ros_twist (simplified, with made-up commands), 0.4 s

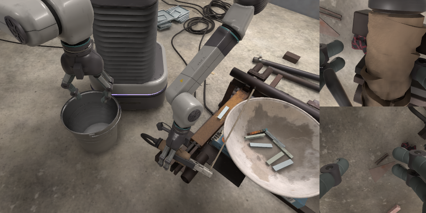R 676 -50 631, 0 0 -100, 0 100 0, 53, tips 0 -39 146, 12 32 147, -12 32 147. L 730 189 350, 22 -16 -96, -77 57 -27, 72, tips 0 47 146, 12 -43 147, -12 -43 147. Camera 1063 94 1047, -64 8 -76, 5 100 6

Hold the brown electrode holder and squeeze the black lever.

right_twist: {linear: {x: -0.003, y: -0.001, z: 0.004}, angular: {x: 0.00, y: 0.00, z: 0.00}}
right_gripper: {position: 0.040}
right_thumb: {thumb_x: 0.000, thumb_y: 0.014, thumb_z: -0.004}
right_index: {index_x: 0.000, index_y: -0.009, index_z: -0.001}
right_middle: {middle_x: 0.000, middle_y: -0.009, middle_z: -0.001}
left_twist: {linear: {x: -0.002, y: 0.002, z: 0.000}, angular: {x: 0.00, y: 0.00, z: 0.00}}
left_gripper: {position: 0.071}
left_thumb: {thumb_x: 0.000, thumb_y: 0.006, thumb_z: 0.001}
left_index: {index_x: 0.000, index_y: -0.009, index_z: 0.001}
left_middle: {middle_x: 0.000, middle_y: -0.009, middle_z: 0.001}
